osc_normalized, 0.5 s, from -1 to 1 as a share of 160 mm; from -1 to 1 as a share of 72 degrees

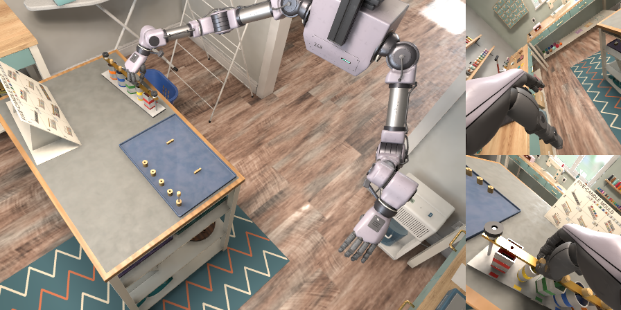R 473 -703 121, 3 3 -100, 100 -6 3, 8, tips 15 35 124, 21 58 125, 5 58 125, -12 43 56, -28 40 51. L 592 425 292, 0 0 -100, -100 0 0, 96, tips 15 12 123, 26 -105 124, 5 -106 125, -16 -106 122, -40 -102 103. Base. Camera 1201 313 1292, -49 -30 -82, -62 78 9

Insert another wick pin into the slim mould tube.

[0.002, -0.004, 0.007, 0.000, 0.000, 0.000, 0.75, -0.013, -0.096, 0.027, 0.007, 0.060, 0.016, 0.000, 0.055, 0.016, 0.000, 0.000, 0.000, 0.000, 0.000, 0.000, 0.000, 0.000, 0.000, 0.000, 0.000, 0.000, -1.00, 0.000, 0.000, 0.000, 0.000, 0.000, 0.000, 0.000, 0.000, 0.000, 0.000, 0.000, 0.000, 0.000, 0.000, 0.000, 0.000, 0.000, 0.000]
